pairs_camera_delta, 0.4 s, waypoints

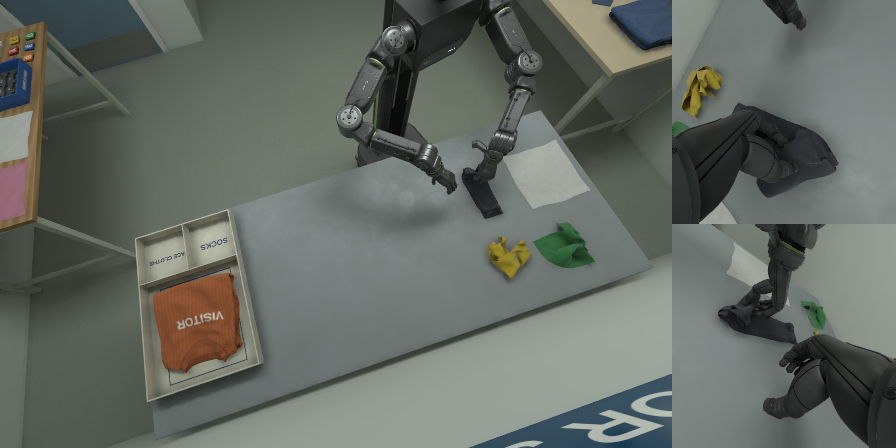R 416 -155 1190, 7 35 94, 95 26 -17, 46, tips 13 11 104, 18 69 106, 3 68 105, -10 69 102, -23 71 92. L 583 -208 1253, 12 -6 99, 13 -99 -8, 10, tips 13 -28 105, 18 -51 106, 3 -51 105, -11 -46 103, -24 -47 92. Base. Camera 1187, -7 -35 -93

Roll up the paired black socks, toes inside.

R: position x=+0 y=-1 z=+0 grip=+1 thumb thumb_x=+0 thumb_y=+0 thumb_z=+0 middle middle_x=+0 middle_y=+0 middle_z=+0 ring ring_x=+0 ring_y=+0 ring_z=+0 little little_x=+0 little_y=+0 little_z=+1 | L: position x=+1 y=+18 z=-2 rotation rx=+2.7 ry=-1.3 rz=-5.0 grip=-3 thumb thumb_x=+0 thumb_y=-2 thumb_z=-1 index index_x=+0 index_y=+1 index_z=+0 middle middle_x=+0 middle_y=+0 middle_z=+0 ring ring_x=+0 ring_y=+0 ring_z=-1 little little_x=+0 little_y=+0 little_z=+0 | base forward=+0 left=+0 turn_left=+0.0
